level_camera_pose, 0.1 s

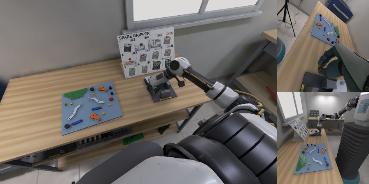R 95 593 438, -6 100 -2, -99 -7 -9, 4, tips 14 36 124, 23 54 125, 6 57 126, -10 43 56, -22 42 51. Base. Head -31 53. Camera 1494, 0 80 59, 100 0 0
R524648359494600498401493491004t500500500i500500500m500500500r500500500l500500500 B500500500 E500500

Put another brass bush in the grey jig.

R530646370493600501402493520000t501507498i499497499m500496498l501499501
